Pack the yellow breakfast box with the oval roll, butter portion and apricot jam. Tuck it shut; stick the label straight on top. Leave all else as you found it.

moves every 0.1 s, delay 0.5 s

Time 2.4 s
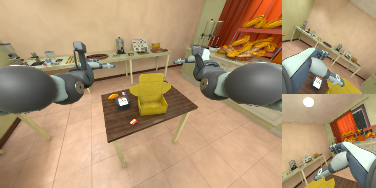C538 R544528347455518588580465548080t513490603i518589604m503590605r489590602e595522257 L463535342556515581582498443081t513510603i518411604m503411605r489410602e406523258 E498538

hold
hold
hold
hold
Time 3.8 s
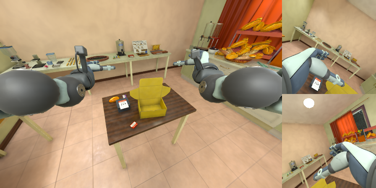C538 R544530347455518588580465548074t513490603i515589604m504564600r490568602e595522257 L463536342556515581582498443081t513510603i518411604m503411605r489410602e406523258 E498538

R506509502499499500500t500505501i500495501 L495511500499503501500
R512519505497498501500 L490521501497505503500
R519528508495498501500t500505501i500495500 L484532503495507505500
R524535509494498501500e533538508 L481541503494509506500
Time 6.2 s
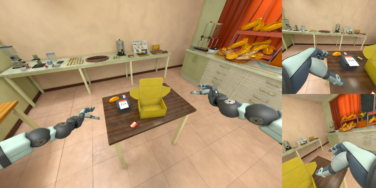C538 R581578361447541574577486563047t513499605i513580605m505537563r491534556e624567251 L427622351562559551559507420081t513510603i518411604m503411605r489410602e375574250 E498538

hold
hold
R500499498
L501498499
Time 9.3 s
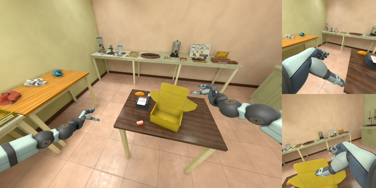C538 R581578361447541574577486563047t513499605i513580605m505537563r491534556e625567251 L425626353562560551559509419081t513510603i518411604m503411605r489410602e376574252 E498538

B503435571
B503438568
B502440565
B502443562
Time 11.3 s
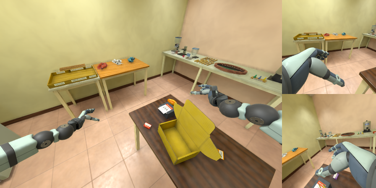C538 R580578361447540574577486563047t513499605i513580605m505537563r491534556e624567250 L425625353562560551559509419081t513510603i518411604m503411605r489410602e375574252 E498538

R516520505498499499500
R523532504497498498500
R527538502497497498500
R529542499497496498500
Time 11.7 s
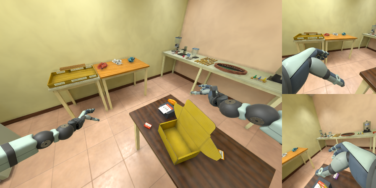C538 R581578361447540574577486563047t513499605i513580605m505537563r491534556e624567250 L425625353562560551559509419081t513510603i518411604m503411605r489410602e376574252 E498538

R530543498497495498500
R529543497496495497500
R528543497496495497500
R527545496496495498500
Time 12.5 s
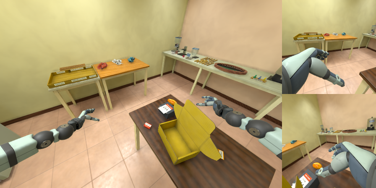C538 R598605362443549566570488570047t513499605i513580605m505537563r491534556e626578244 L425625353562560551559509419081t513510603i518411604m503411605r489410602e375574252 E498538

R514547499494494498500
R509547501494494498500
R505543502494495498500
R501534501495496499500
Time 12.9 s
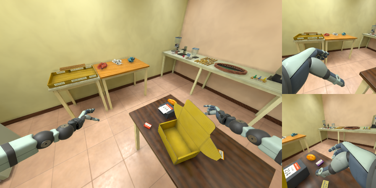C538 R611627360439555557564490577047t513499605i513580605m505537563r491534556e625578248 L425625353562560551559509419081t513510603i518411604m503411605r489410602e375574252 E498538

R499524501496498500500
R499512500498499500500
hold
hold
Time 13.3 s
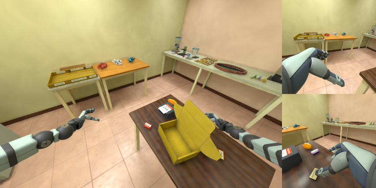C538 R616648360436562546556496583047t513499605i513580605m505537563r491534556e621580263 L425625353562560551559509419081t513510603i518411604m503411605r489410602e375574252 E498538

hold
R494506503
R488513507
R483519509
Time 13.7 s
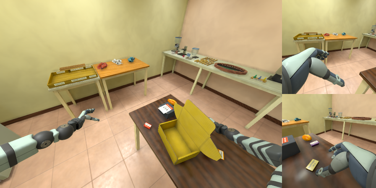C538 R616657361435564541553500585047t513499605i513580605m505537563r491534556e618583268 L425625353562560551559509419081t513510603i518411604m503411605r489410602e375574251 E498538

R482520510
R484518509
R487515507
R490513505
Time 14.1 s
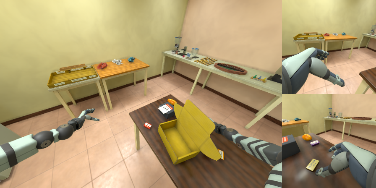C538 R614659362435564541553500585047t513499605i513580605m505537563r491534556e618584269 L425625353562560551559509419081t513510603i518411604m503411605r489410602e375574252 E498538

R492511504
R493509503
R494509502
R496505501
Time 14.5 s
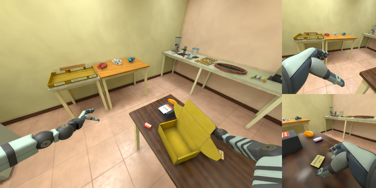C538 R608667366435564541553500585047t513499605i513580605m505537563r491534556e613590275 L425625353562560551559509419081t513510603i518411604m503411605r489410602e375574251 E498538

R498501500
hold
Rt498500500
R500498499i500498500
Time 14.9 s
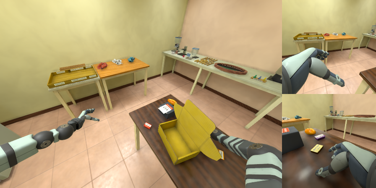C538 R604673368435564541554500584047t513499605i513580605m505537563r491534556e609596279 L425625353562560551559509419081t513510603i518411604m503411605r489410602e375574251 E498538

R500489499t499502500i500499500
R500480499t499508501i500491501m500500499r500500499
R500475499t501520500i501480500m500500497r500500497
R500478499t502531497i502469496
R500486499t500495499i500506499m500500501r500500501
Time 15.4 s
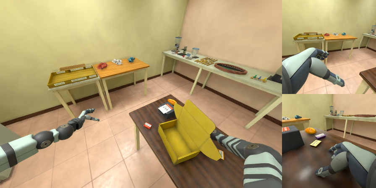C538 R604673368435564541553500584047t513498605i513579605m505537563r491534556e609596279 L425625353562560551559509419081t513510603i518411604m503411605r489410602e375574252 E498538

Rt499493499i499510500m500500502
Rt499484500i499518501
Rt499490500i499509500
Rt500493500
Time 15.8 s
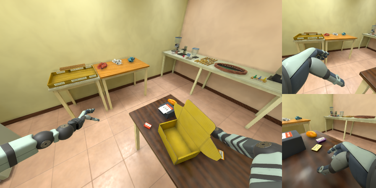C538 R604666368435564541554500584029t513510606i513566606m505537561r491534554e611590278 L425625353562560551559509419081t513510603i518411604m503411605r489410602e375574252 E498538

hold
B501500499
B507501492
B519503480
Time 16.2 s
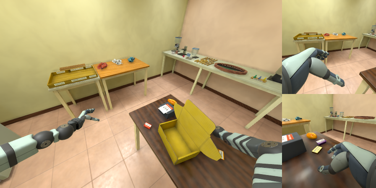C538 R604664368435564541553500584034t513507605i513572605m505537562r491534555e613587277 L425625353562560551559509419081t513510603i518411604m503411605r489410602e375574252 E498538

B532504466
B542504456
B546505451
B546505451
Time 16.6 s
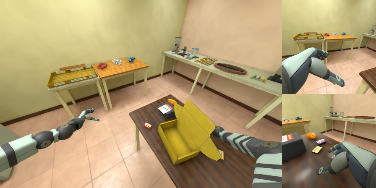C538 R604663369435564541553500585042t513501605i512576606m505537562r491534555e612587277 L425625353562560551559509419081t513510603i518411604m503411605r489410602e375574251 E498538

B541504457
B531503467
B517502481
hold
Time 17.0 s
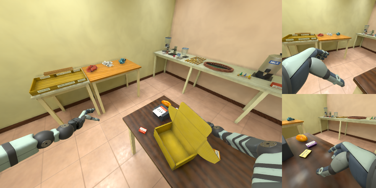C538 R604664369435564541553500585043t513501605i512576606m505537562r491534555e612587277 L425626353562560551559509419081t513510603i518411604m503411605r489410602e376574248 E498538

hold
hold
hold
hold
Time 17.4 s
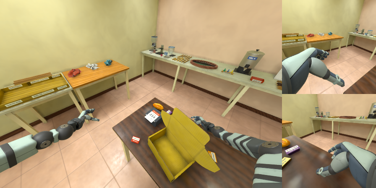C538 R604664367435564541553501584043t513501605i512576606m505537562r491534555e613587274 L425626352562560551558508419081t513510603i518411604m503411605r489410602e375574249 E498538

hold
hold
hold
R489497501500498500500
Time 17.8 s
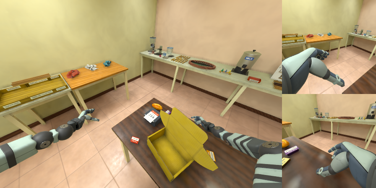C538 R604663369435564541553500584043t513501605i512576606m505537562r491534555e613587278 L425625353562559552559509419081t513510603i518411604m503411605r489410602e375574252 E498538

R477497505500495500500
R464496509500493500500
R456494512500492500500
R453493512500491500500
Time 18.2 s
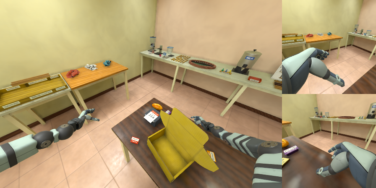C538 R604664368435564541553500585043t513501605i512576606m505537562r491534555e612587277 L425626353562560551559509419081t513510603i518411604m503411605r489410602e375574251 E498538

R456494510500491499500
R464494508501493500500
R475496506501495500500
R487498502500497500500
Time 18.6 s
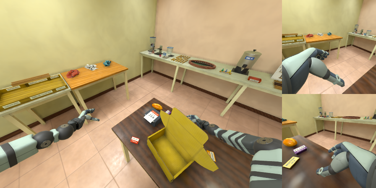C538 R592663371432564536547500588043t513501605i512576606m505537562r491534555e610586280 L425625353562560551559509419081t513510603i518411604m503411605r489410602e375574252 E498538

hold
hold
hold
hold
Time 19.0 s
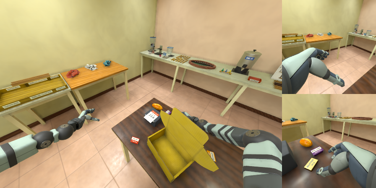C538 R576660376429564528537500593043t513501605i512576606m505537562r491534555e605584286 L425626353562560551559509419081t513510603i518411604m503411605r489410602e376574251 E498538

R494507501
R487515503
R484518504
R485517504
R488515503
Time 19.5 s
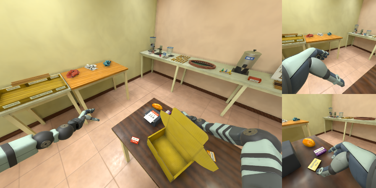C538 R573660376428564527535500594043t513501605i512576606m505537562r491534555e604584287 L425625353562560551559509419081t513510603i518411604m503411605r489410602e375574251 E498538

R491512502
R492510502
R493509501
R496506500
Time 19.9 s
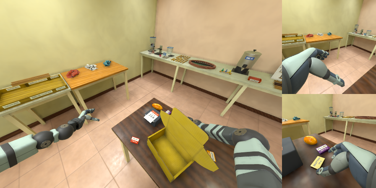C538 R569666378428564527535500594043t513501605i512576606m505537562r491534555e600588290 L425625353562560551559509419081t513510603i518411604m503411605r489410602e376574251 E498538

hold
hold
R500501499
Rt499504500i500497500
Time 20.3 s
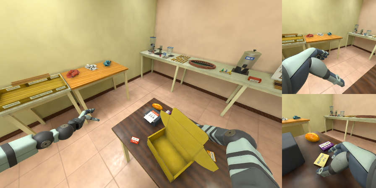C538 R564672379428564527535500594043t513501605i512576606m505537562r491534555e596594292 L425625353562560551559509419081t513510603i518411604m503411605r489410602e376574251 E498538

R500501499t499504500
hold
Rt499504500i500497500
Ri500496500
Rt499504500
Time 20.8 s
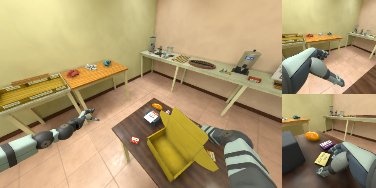C538 R564673379428564527535500594043t514501605i512576606m505537562r491534555e595596293 L425625353562560551559509419081t513510603i518411604m503411605r489410602e376574251 E498538

Ri500496500
Rt499504500i500496500
Ri500496500
Rt498504500i499496500
Rt498504500i499496500
Rt498504500i499496500
Rt499504500i500496500
Rt499504500i500495500
Rt499504500
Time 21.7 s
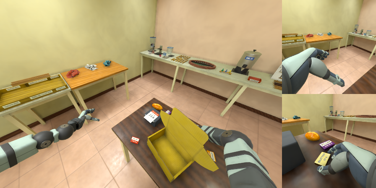C538 R564673380428564527535500594033t514508605i513570606m505537562r491534555e595596293 L425625353562560551559509419081t513510603i518411604m503411605r489410602e376574252 E498538

Rt499500500i500499500
Rt499504499i500495499m500500499r500500499
Rt499506499i500493499m500500497r500500497
Rt499507499
R501499498t499508499i500493499m500500497
R502491498m500500497r500500498
R503480498
R504470498
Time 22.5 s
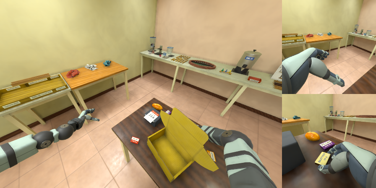C538 R564673380428564527535500594029t514510605i513567606m505537562r491534555e595596293 L425625353562560551559509419081t513510603i518411604m503411605r489410602e376574252 E498538

R507467496499501500500m500500498r500500498
R511464495496504500500
R516462494493508499500e516464488
R522461493490511498500e517464484
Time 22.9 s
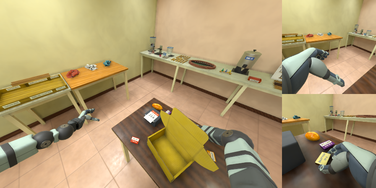C538 R564672379428564527535500594027t513512604i512565605m505537558r491534552e595594292 L425625353562560551559509419081t513510603i518411604m503411605r489410602e376574251 E498538

R527463491489512498500t501506500r500501499e514466483
R531465490488512498500
R534468489488512498500
R535469489488513498500
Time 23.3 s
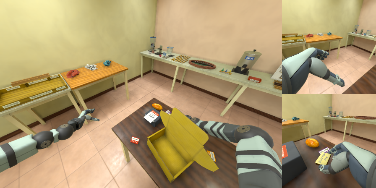C538 R568657378430566527539503592026t513512604i512565605m505537556r491534550e603578288 L425625353562560551559509419081t513510603i518411604m503411605r489410602e376574251 E498538

R536470489488513498500
R535471490489512498500
R533472490490511498500
R525477492491509499500
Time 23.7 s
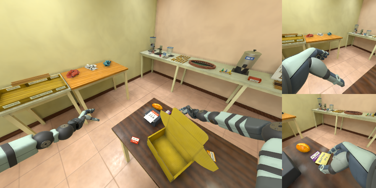C538 R578643375436571528553514584027t513512604i512565605m505537555r491535549e608567282 L425625353562560551559509419081t513510603i518411604m503411605r489410602e376574251 E498538

R517483494494506499500
R508491497497503499500
R503497498
hold
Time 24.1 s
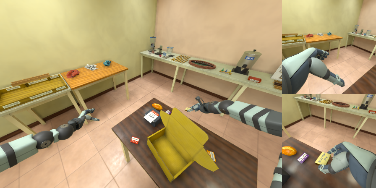C538 R594631371443578527568526569027t514512605i512565605m505537555r491535549e610556276 L425625353562560551559509419081t513510603i518411604m503411605r489410602e376574252 E498538

R500499499
B499500501
B491499508
B476497522
